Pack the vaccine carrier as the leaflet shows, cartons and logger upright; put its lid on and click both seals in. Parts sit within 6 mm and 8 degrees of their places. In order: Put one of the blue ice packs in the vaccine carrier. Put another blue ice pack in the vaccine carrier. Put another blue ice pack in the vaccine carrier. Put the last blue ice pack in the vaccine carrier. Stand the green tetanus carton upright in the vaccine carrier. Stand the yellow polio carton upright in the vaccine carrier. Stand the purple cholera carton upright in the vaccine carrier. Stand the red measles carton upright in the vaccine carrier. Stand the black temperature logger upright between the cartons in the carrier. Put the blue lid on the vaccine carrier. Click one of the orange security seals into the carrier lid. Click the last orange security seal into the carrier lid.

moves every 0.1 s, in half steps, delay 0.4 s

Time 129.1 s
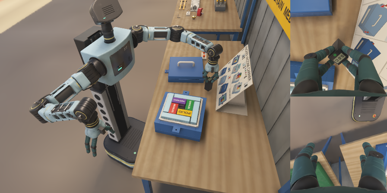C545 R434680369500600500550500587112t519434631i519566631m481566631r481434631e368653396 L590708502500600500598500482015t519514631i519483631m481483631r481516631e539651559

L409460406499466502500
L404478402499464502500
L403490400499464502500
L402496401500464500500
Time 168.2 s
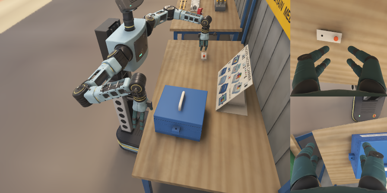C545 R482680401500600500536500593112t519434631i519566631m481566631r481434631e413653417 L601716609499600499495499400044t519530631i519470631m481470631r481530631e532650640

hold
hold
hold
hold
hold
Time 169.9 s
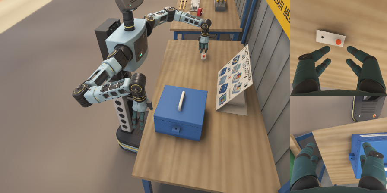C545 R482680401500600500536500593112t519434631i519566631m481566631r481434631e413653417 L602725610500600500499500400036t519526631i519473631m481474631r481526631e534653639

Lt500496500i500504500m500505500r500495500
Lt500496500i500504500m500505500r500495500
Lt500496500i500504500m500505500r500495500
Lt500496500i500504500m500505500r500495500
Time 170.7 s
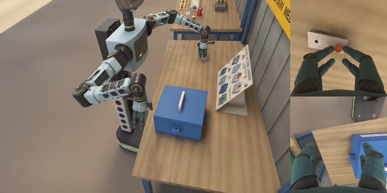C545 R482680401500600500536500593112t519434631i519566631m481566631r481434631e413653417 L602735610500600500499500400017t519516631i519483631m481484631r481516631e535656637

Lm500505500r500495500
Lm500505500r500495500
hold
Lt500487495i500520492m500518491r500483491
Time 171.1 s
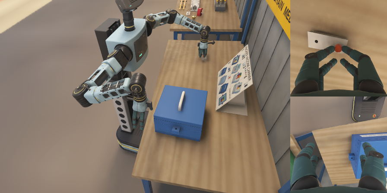C545 R482680401500600500536500593112t519434631i519566631m481566631r481434631e413653417 L602735610500600500499500400015t519515631i519483632m481489631r481511631e535656637

Lt500495500i500505500m500503500r500497500
Lt500496499i500507498m500509496r500491496
Lt500483492i500526486m500527482r500473483
Lt499472482i500542469m500541464r500459464
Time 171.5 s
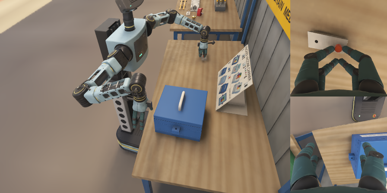C545 R482680401500600500536500593112t519434631i519566631m481566631r481434631e413653417 L602735610500600500499500400017t519516631i519482631m481493632r481507631e535656637

Lt499469479i500545462m500544457r500456457
L498496499i500545463
L498478499t500471481
L498452499498498499500t501471481i500546462
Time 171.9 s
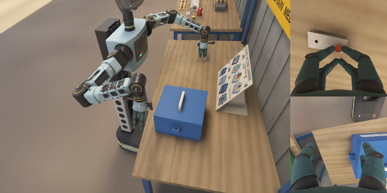C545 R482680401500600500536500593112t519434631i519566631m481566631r481434631e413653417 L602735610500600500499500400012t519513631i519485631m481495631r481506631e535656637

L498418499498486499500
L498392499500472500500
L496376492500456500500
L495372484500442500500
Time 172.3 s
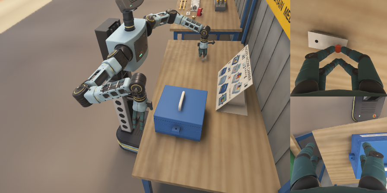C545 R482680401500600500536500593112t519434631i519566631m481566631r481434631e413653417 L602734610500600500499500400010t518512629i519485631m481496631r481505631e535655637

L493378472499432502500
L490386461499426502500
L489400446499424502500e519484487
L485414432499426502500e527482482
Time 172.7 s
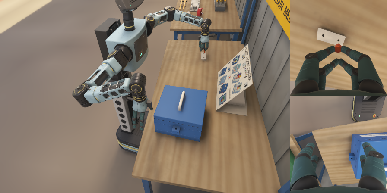C545 R482680401500600500536500593112t519434631i519566631m481566631r481434631e413653417 L602715609501600500517500401010t519512629i519485631m481496631r481505631e532650640

L482432422501426503500e530490474
L481448413502426501500e533496471
L479464406500426500500
L478476402500426500500
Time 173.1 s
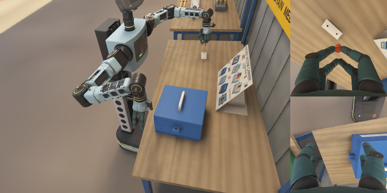C545 R482680401500600500536500593112t519434631i519566631m481566631r481434631e413653417 L601698603501600499552499415010t519512629i519485631m481496631r481505631e533648640

L478488397499426502500
L477494393499424502500
L475498388498424499500
L474500383498426499500
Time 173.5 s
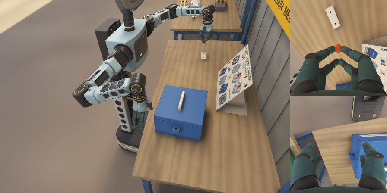C545 R482680401500600500536500593112t519434631i519566631m481566631r481434631e413653417 L598688588501600500584500446010t519512629i519485631m481496631r481505631e539646635

L474500383498430499500
L475500386500438500500
L479498406500452500500
L485498432498468499500e522496455
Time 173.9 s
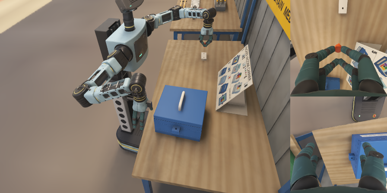C545 R482680401500600500536500593112t519434631i519566631m481566631r481434631e413653417 L594686570500600501599500487010t519512629i519485631m481496631r481505631e546647627

L489498463
L494500485497492501500
hold
hold
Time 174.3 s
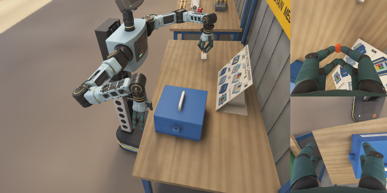C545 R482680400500600500536500593112t519434631i519566631m481566631r481434631e413653417 L590686548500600501596500527010t519512629i519485631m481496631r481505631e554648613

hold
Lt499472482i500546461
hold
L499498504
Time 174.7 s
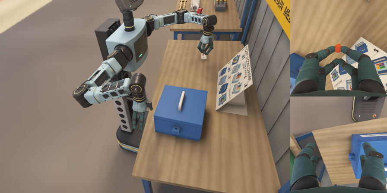C545 R482680400500600500536500593112t519434631i519566631m481566631r481434631e413653417 L589686545500600500595500532010t519512629i519485631m481496631r481505631e554648611

L498498506
hold
hold
hold
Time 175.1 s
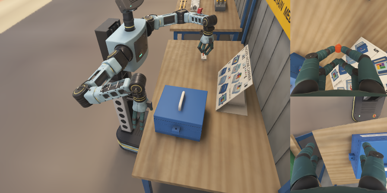C545 R482680400500600500536500593112t519434631i519566631m481566631r481434631e413653417 L589686545500600500595500533010t518512629i519485631m481496631r481505631e554648611

hold
B500495494
B501485483
B501475470
B501465459
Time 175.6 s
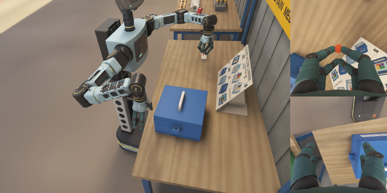C545 R482680400500600500536500593112t519434631i519566631m481566631r481434631e413653417 L589686545500600500595500532010t518512629i519485631m481496631r481505631e554648612

B500457449
B500450441
L496498501 B500445435
B500442431
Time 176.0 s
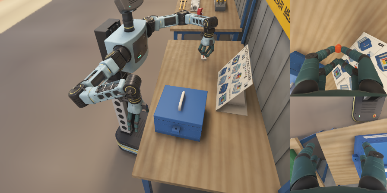C545 R471680393500600500542500591112t519434631i519566631m481566631r481434631e400653412 L587686530499600499596501526010t518512629i519485631m481496631r481505631e557648593

B500440429
B500440429
Lt501472483i499546460 B499442431
B499446435
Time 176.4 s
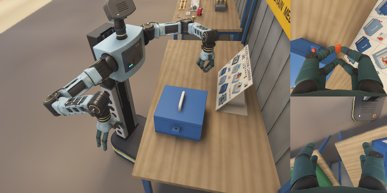C545 R435680370500600500558500581112t519434631i519566631m481566631r481434631e367653403 L574686484499600500600501508010t518512629i519485631m481496631r481505631e556648551

B500451442
B501459451
B501467461
B501476471
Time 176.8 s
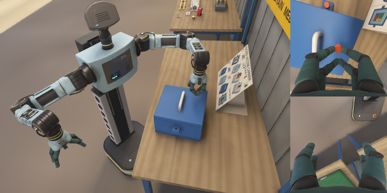C545 R395681355500600501572500569112t519434631i519566631m481566631r481434631e339653400 L553686441500600500599501489010t518512629i519485631m481496631r481505631e550648516

B500486483
hold
hold
hold
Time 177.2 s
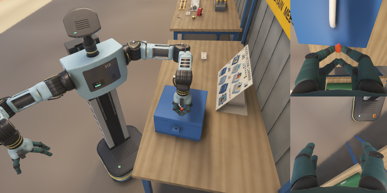C545 R360681349500600500582499557112t519434631i519566631m481566631r481434631e312653402 L529686409500600500597500474010t519512629i519485631m481496631r481505631e538648484

hold
hold
hold
hold
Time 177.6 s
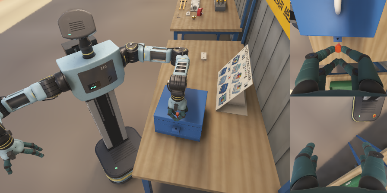C545 R353680349500600500584500554112t519434631i519566631m481566631r481434631e307653403 L525686404500600500596500471010t519512629i519485631m481496631r481505631e535648478

hold
hold
hold
hold
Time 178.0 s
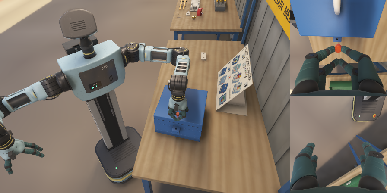C545 R353680349500600500584500554112t519434631i519566631m481566631r481434631e307653403 L524686404500600500596500471010t519512629i519485631m481496631r481505631e535648478

L494516498
L491538497
L489566496500502500500
L492582497
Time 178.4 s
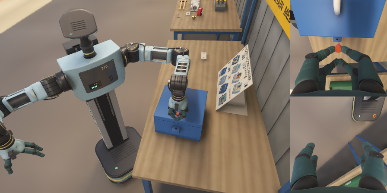C545 R353680349500600500584500555112t519434631i519566631m481566631r481434631e307653403 L525686404500600500596500471010t519512629i519485631m481496631r481505631e535648478

L496582501
L497568501498502499500
L499542504
L499520504
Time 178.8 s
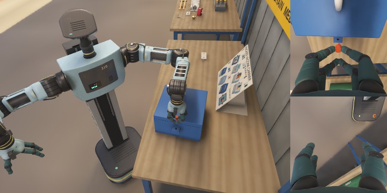C545 R353680349500600500584500554112t519434631i519566631m481566631r481434631e307653403 L523696403500600500596500470010t519512629i519485631m481496631r481505631e535651478

Li499546459
hold
hold
hold
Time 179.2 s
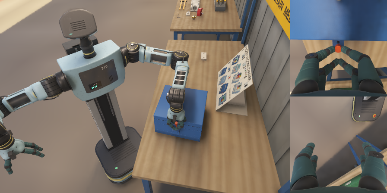C545 R353680349500600500584500555112t519434631i519566631m481566631r481434631e307653403 L523705403500600500595500470010t519512629i519485631m481496631r481505631e535654478

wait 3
L501506503501500504500
L501514503501500509500
L499518502501500509500
L499516502
L499514502
L499512502
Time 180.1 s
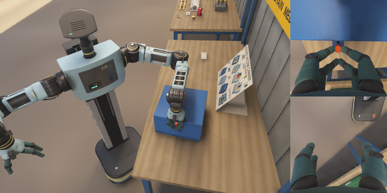C545 R353680349500600500584500555112t519434631i519566631m481566631r481434631e307653403 L523705403499600500595501470010t519512629i519486630m481496631r481505631e535655479

L499512502
L501512503
L501514503
L501518504
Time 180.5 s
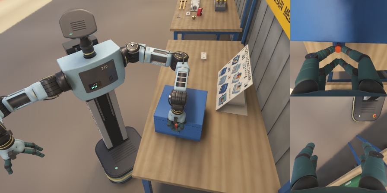C545 R353680349500600500584500555112t519434631i519566631m481566631r481434631e307653403 L523708403495600501595505470010t519512629i519486630m481496631r481505631e535656479

L499520504
L499524504
L499526502
L499526502
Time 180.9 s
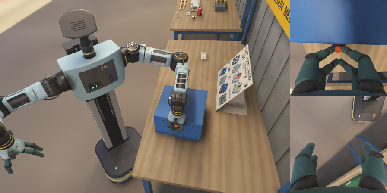C545 R353680349500600500584500555112t519434631i519566631m481566631r481434631e307653403 L523710403495600501595504470010t519512629i519486630m481496631r481505631e535657479

L499528504499500502500
L501528504t499470480i500544464
L501522503
hold
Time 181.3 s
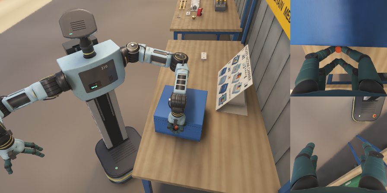C545 R353680349500600500584500555112t519434631i519566631m481566631r481434631e307653403 L523713403496600501595504469010t519512629i519486630m481496631r481505631e534658478

hold
hold
hold
L499510502
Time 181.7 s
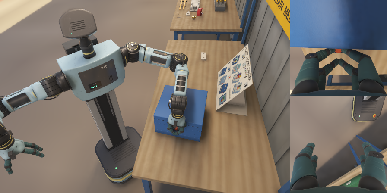C545 R353680349500600500584500555112t519434631i519566631m481566631r481434631e307653403 L523715403496600501595505469010t519512629i519486630m481496631r481505631e534659478

L499506504
L499500504
L499494502
L499494502
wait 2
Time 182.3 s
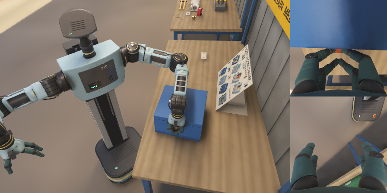C545 R353680349500600500584500555112t519434631i519566631m481566631r481434631e307653403 L523715403495600501595505469010t519512629i519486630m481496631r481505631e534659478

hold
hold
L499494502t500484493i500527486m500526483r500473483
L499492502t500501500i500501500m500499500r500499500
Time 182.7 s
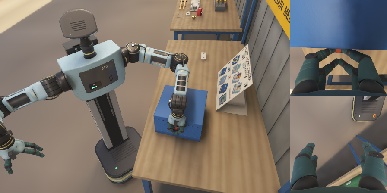C545 R354680349500600500584500555112t519434631i519566631m481566631r481434631e307653403 L523715403495600500595505469010t518512629i519486630m481496631r481505631e534659479

Lt500502500i500498500m500498500r500502500
L499492502t500504500i500496500m500496500r500504500
L499494504t500510500i500490499m500486499r500515499
L499494504t500525501i500477500m500472500r500528500
L499480502500500494500t500519501i500483500m500474500
L499458502499500489500t500510501
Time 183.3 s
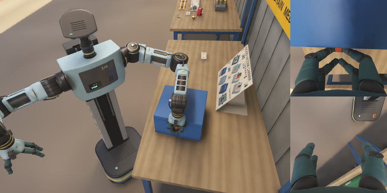C545 R353680349500600500584500555112t519434631i519566631m481566631r481434631e307653403 L523714403495600500595505469016t519515629i519483631m481493631r481507631e534658479

L499426502
L499398504i500499500
L499382502r500502500
L499384502t500501500
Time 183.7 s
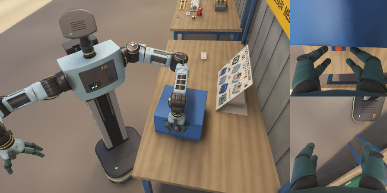C545 R353680349500600500584500554112t519434631i519566631m481566631r481434631e307653403 L523712403497600500595503470054t519536630i519466631m481469632r481531632e534658479

L499404502
L499430502
L501460504
hold
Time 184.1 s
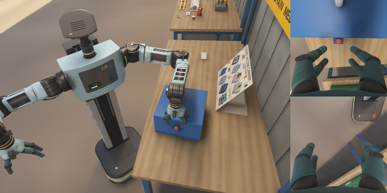C545 R353680349500600500584500555112t519434631i519566631m481566631r481434631e307653403 L523692403500600500595500470055t519535631i519464631m481464631r481536631e535651478

hold
hold
hold
hold
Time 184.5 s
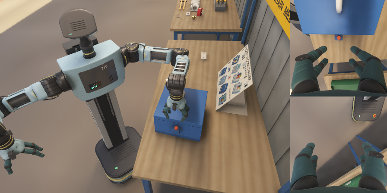C545 R353680349500600500584500555112t519434631i519566631m481566631r481434631e307653403 L523683403500600500595500469056t519536631i519464631m481464631r481536631e535648476

hold
hold
hold
hold
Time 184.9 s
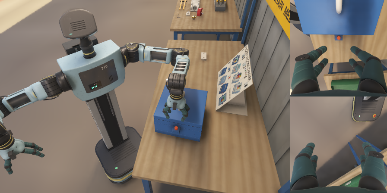C545 R353680349500600500584500555112t519434631i519566631m481566631r481434631e307653403 L523683403500600500595500469056t519536631i519464631m481464631r481536631e535647476

hold
hold
hold
hold
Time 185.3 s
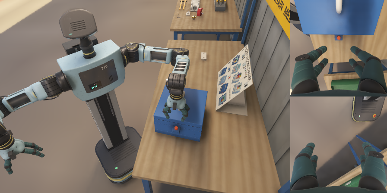C545 R353680349500600500584500555112t519434631i519566631m481566631r481434631e307653403 L523683403500600500595500469056t519536631i519464631m481464631r481536631e535647476

done
